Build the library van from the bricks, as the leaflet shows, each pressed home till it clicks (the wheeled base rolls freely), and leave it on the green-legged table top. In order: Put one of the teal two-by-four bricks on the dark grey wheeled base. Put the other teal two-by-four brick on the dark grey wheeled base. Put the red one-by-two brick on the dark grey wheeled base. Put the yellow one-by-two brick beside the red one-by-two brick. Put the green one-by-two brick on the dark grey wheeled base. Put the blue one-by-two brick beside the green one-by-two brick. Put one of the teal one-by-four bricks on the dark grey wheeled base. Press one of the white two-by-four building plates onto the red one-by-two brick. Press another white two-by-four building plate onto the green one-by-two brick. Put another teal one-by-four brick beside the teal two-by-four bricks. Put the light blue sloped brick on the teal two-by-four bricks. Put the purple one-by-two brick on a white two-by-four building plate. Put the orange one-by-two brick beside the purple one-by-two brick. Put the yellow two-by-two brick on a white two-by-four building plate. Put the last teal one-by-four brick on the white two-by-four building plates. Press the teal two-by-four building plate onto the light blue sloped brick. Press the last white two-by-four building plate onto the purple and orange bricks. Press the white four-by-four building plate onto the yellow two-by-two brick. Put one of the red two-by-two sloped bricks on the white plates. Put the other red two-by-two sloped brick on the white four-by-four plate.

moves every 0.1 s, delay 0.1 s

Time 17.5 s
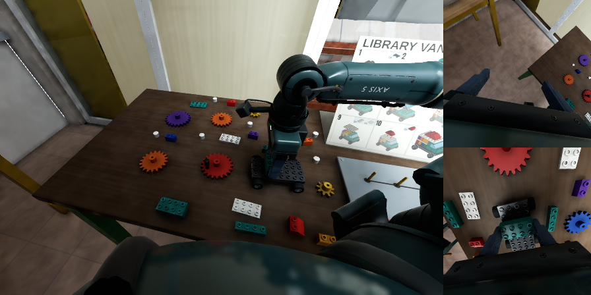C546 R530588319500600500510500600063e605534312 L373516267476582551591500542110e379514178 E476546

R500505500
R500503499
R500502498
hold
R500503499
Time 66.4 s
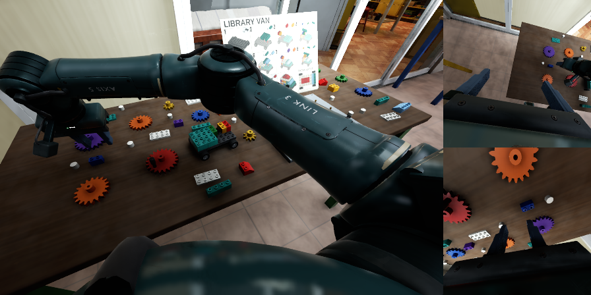C546 R415582332486593533406497467041e496532314 L373516267476582551591500542110e379514178 E476546

R488511497502494499500
R495508499
hold
R500501500500500500500
hold
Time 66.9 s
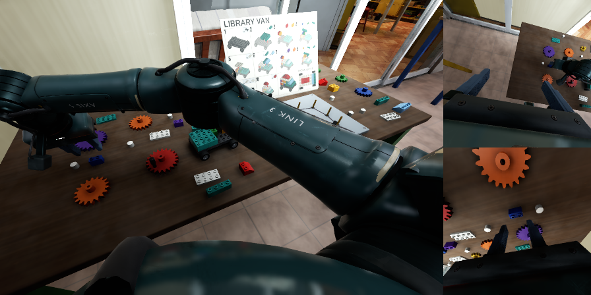C546 R410586330485593534408500460041e494534312 L373516267476582551591500542110e379514178 E476546

hold
hold
R500506500500499500500
R499512501501498500500
R499516501
R500515500
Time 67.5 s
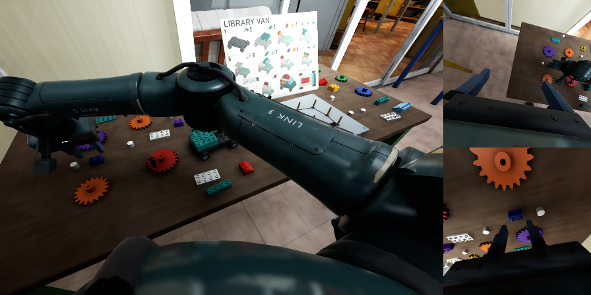C546 R410591331485592535409500459041e494536312 L373516267476582551591500542110e379514178 E476546

R500511500
R500506500
R500503500
hold
R500500500500500500479
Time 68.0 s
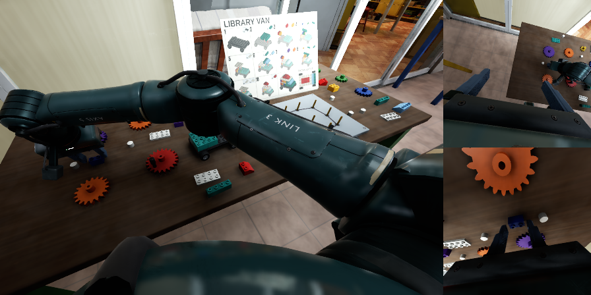C546 R410594331484592535409500459041e493537312 L373516267476582551591500542110e379514178 E476546

hold
hold
hold
hold
hold
R500491500
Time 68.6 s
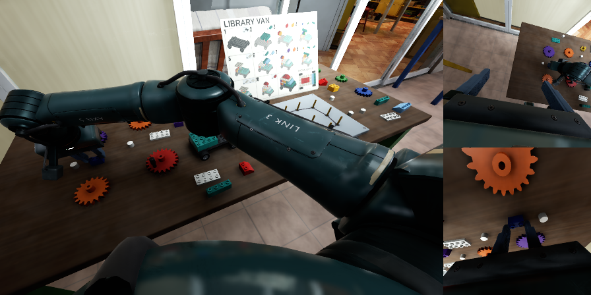C546 R410594331484592535409500459030e493537312 L373516267476582551591500542110e379514178 E476546

R501480500499501500500
R507471501498506500500
R515467504497513501500
R524470506496517501500
R531476508496518500500
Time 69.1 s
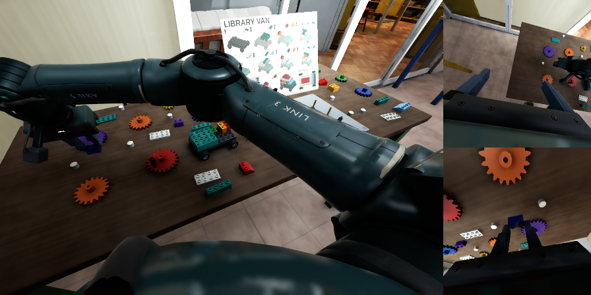C546 R416580332489594533403498474030e497530315 L373516267476582551591500542110e379514178 E476546

R536486510496519499500
R539493511497519499500
R540498512497519499500
R541500512497519499500
R541501511498519499500
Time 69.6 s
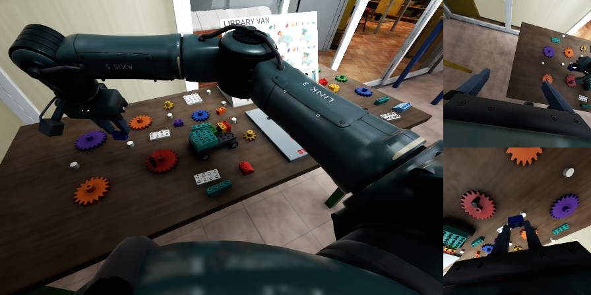C546 R437576338501596529400498510030e511527325 L373516267476582551591500542110e379514178 E476546

R541500511499519499500
R540500511499519499500
R540500512499519498500
R541500512500519498500
R541500511501519498500e529491507
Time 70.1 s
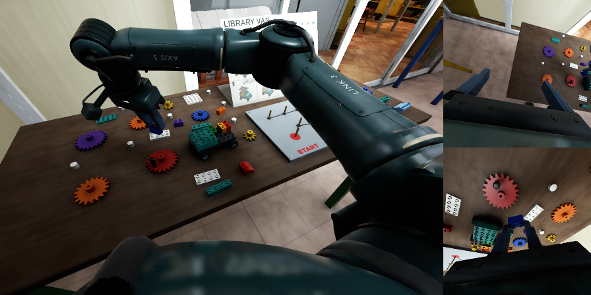C546 R459576345513596526410500544030e527527332 L373516267476582551591500542110e379514178 E476546

R541500511501519498500e529487505
R540499511501519498500e528485503
R540500511502519498500e527488502
R540500511502519498500e527494502
R540500511502518498500e526491500
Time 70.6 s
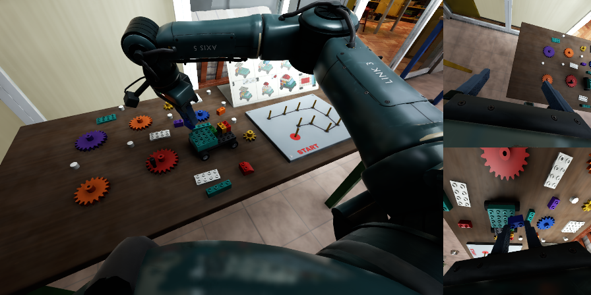C546 R481576351525594522432501573030e543521334 L373516267476582551591500542110e379514178 E476546

R538500511503517498500e526488498
R531502509503513498500
R523505507502509498500
R512505504
R503504501
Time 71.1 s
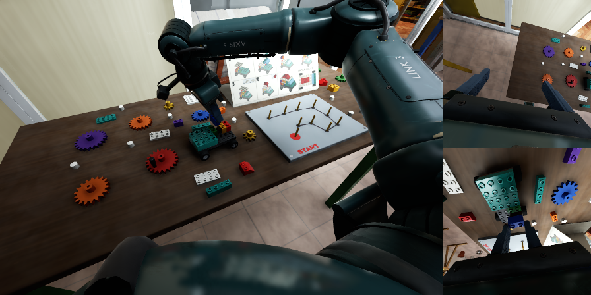C546 R496577355532593519449500586030e552518333 L373516267476582551591500542110e379514178 E476546

hold
hold
R500500500
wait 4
R501503501496500506500
R503506502493500511500
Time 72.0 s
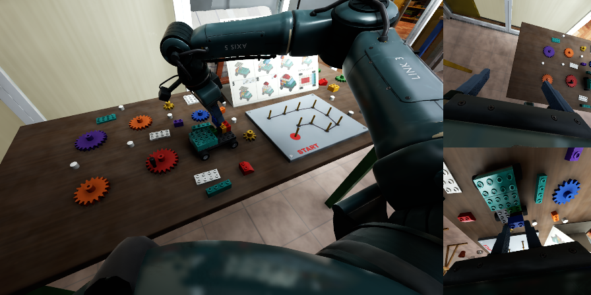C546 R496578355531593519449500586030e554519334 L373516267476582551591500542110e379514178 E476546

R504506502492500514500
R502505501492500513500
R501504501495500508500
R501503501
R500502500
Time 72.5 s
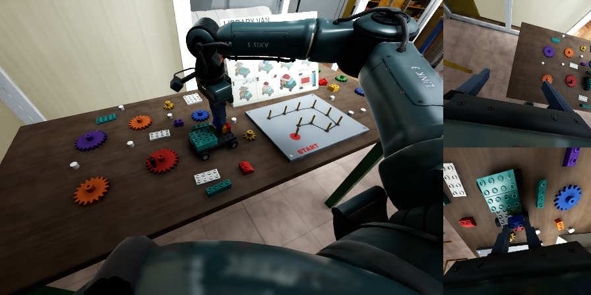C546 R497581356512599507449500586030e563523333 L373516267476582551591500542110e379514178 E476546

R500502500
R501502500
R501502501
R501502501502500496500
R500503500504500493500
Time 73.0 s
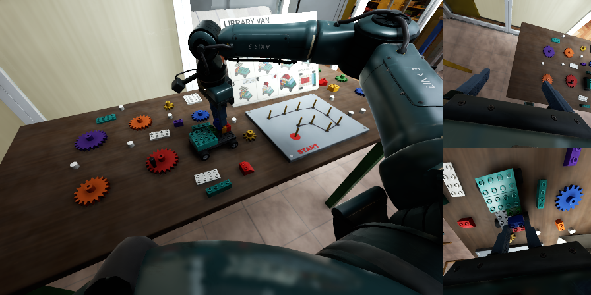C546 R497582356513599507449500586030e562524333 L373516267476582551591500542110e379514178 E476546

R499502500503500495500
hold
hold
R501502500
hold
